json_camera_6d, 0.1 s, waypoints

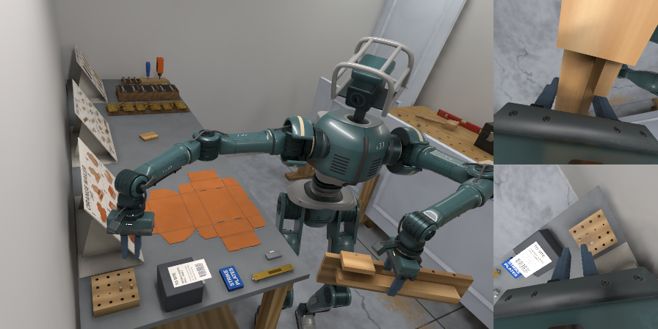R -311 240 899, -12 93 35, -99 -8 -14, 20. L 401 332 944, -15 85 51, 8 -51 86, 58. Base. Camera 889, 14 -85 -52
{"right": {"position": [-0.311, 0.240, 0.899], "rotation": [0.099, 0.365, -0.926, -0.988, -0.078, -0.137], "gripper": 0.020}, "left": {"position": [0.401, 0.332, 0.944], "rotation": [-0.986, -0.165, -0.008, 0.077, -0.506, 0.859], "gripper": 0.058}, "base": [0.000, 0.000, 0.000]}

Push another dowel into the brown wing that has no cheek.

{"right": {"position": [-0.317, 0.263, 0.914], "rotation": [0.076, 0.364, -0.928, -0.989, -0.095, -0.118], "gripper": 0.020}, "left": {"position": [0.401, 0.330, 0.943], "rotation": [-0.986, -0.164, -0.008, 0.077, -0.506, 0.859], "gripper": 0.018}, "base": [0.001, 0.000, 0.001]}
